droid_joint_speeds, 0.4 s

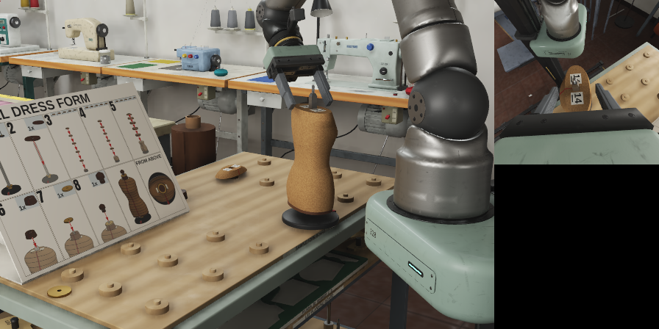R joints 88 28 16 104 0 93 10, 142 -331 255, -11 70 -71, 99 17 0, 72. Torso joints 570. Base. Camera 580 881 492, -24 -93 -27, -97 25 -1

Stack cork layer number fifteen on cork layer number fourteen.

[-0.03, 0.24, -0.10, -0.55, 0.09, 0.17, 0.13, 0.34, 0.000, 0.000, 0.000, 0.000]
